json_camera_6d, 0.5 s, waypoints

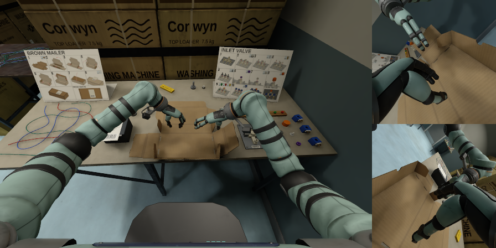R 94 14 588, -16 46 87, -99 -8 -14, 81, tips 13 -10 103, 18 89 104, 4 90 105. L -50 7 629, 0 67 74, -100 0 0, 30, tips 13 -18 105, 18 -61 105, 3 -60 106. Base. Head 0 49. Camera 1481, 0 -63 -77
{"right": {"position": [0.094, 0.014, 0.588], "rotation": [-0.005, 0.886, -0.463, -0.987, -0.080, -0.142], "gripper": 0.081, "thumb": [0.013, -0.010, 0.103], "index": [0.018, 0.089, 0.104], "middle": [0.004, 0.090, 0.105]}, "left": {"position": [-0.050, 0.007, 0.629], "rotation": [0.003, 0.744, -0.668, -1.000, 0.003, -0.001], "gripper": 0.030, "thumb": [0.013, -0.018, 0.105], "index": [0.018, -0.061, 0.105], "middle": [0.003, -0.060, 0.106]}, "base": [0.000, 0.000, 0.000], "head": [0.000, 0.852]}

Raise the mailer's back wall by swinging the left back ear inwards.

{"right": {"position": [0.002, 0.039, 0.649], "rotation": [0.008, 0.974, -0.225, -1.000, 0.003, -0.021], "gripper": 0.081, "thumb": [0.013, -0.011, 0.103], "index": [0.018, 0.089, 0.104], "middle": [0.004, 0.090, 0.105]}, "left": {"position": [-0.116, -0.033, 0.650], "rotation": [0.010, 0.730, -0.683, -1.000, 0.008, -0.006], "gripper": 0.025, "thumb": [0.012, -0.020, 0.104], "index": [0.017, -0.058, 0.105], "middle": [0.003, -0.058, 0.105]}, "base": [0.000, 0.000, 0.000], "head": [0.000, 0.852]}
